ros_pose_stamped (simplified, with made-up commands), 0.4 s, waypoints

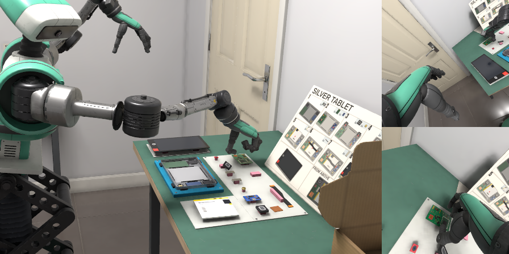R 703 -145 880, 0 0 -100, 100 0 0, 29, tips 16 17 107, 16 78 107, 6 43 74, -10 40 66, -21 39 59. L 400 208 1166, 0 0 -100, -100 0 0, 96, tips 15 12 123, 21 -106 124, 4 -106 125, -13 -107 122, -28 -104 102. Base. Camera 83 -1512 1494, 29 90 -33, 96 -29 3
right_pose: {position: {x: 0.7032, y: -0.1455, z: 0.8801}, orientation: {x: -0.708, y: -0.706, z: 0.001, w: 0.001}}
right_gripper: {position: 0.0291}
right_thumb: {thumb_x: 0.0161, thumb_y: 0.0165, thumb_z: 0.1069}
right_index: {index_x: 0.0159, index_y: 0.0779, index_z: 0.1073}
right_middle: {middle_x: 0.0062, middle_y: 0.0434, middle_z: 0.0741}
right_ring: {ring_x: -0.0101, ring_y: 0.0403, ring_z: 0.0660}
right_little: {little_x: -0.0213, little_y: 0.0390, little_z: 0.0594}
left_pose: {position: {x: 0.4003, y: 0.2077, z: 1.1664}, orientation: {x: 0.707, y: -0.707, z: 0.000, w: 0.000}}
left_gripper: {position: 0.0960}
left_thumb: {thumb_x: 0.0151, thumb_y: 0.0120, thumb_z: 0.1231}
left_index: {index_x: 0.0211, index_y: -0.1057, index_z: 0.1242}
left_middle: {middle_x: 0.0040, middle_y: -0.1062, middle_z: 0.1253}
left_ring: {ring_x: -0.0126, ring_y: -0.1069, ring_z: 0.1215}
left_little: {little_x: -0.0282, little_y: -0.1044, little_z: 0.1022}
base: {forward: 0.0000, left: 0.0000, turn_left: 0.000}

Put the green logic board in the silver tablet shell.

right_pose: {position: {x: 0.7033, y: -0.1455, z: 0.8563}, orientation: {x: -0.708, y: -0.706, z: 0.001, w: 0.001}}
right_gripper: {position: 0.0294}
right_thumb: {thumb_x: 0.0156, thumb_y: 0.0166, thumb_z: 0.1063}
right_index: {index_x: 0.0159, index_y: 0.0780, index_z: 0.1073}
right_middle: {middle_x: 0.0062, middle_y: 0.0435, middle_z: 0.0740}
right_ring: {ring_x: -0.0102, ring_y: 0.0404, ring_z: 0.0653}
right_little: {little_x: -0.0212, little_y: 0.0393, little_z: 0.0592}
left_pose: {position: {x: 0.4001, y: 0.2077, z: 1.1665}, orientation: {x: 0.707, y: -0.707, z: 0.000, w: 0.000}}
base: {forward: -0.0002, left: 0.0002, turn_left: 0.000}
